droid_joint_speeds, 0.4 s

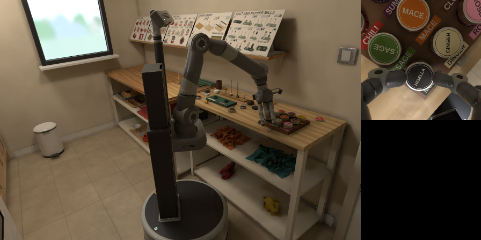R joints -38 11 -30 115 -21 52 113, 561 45 47, 21 -16 -96, -39 -92 6, 38, tips 0 -33 159, 30 102 173, 0 28 161, -30 102 173. Torso joints 565. Base. Camera 3 -1243 675, 2 91 -42, 100 -5 -8

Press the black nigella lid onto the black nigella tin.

[0.04, 0.11, 0.02, 0.02, 0.10, -0.14, 0.00, 0.84, 0.000, 0.000, 0.000, 0.000, -0.004, 0.001, 0.000, -0.004, -0.005, 0.000, -0.003, 0.001, -0.001, 0.000, 0.000, 0.000]
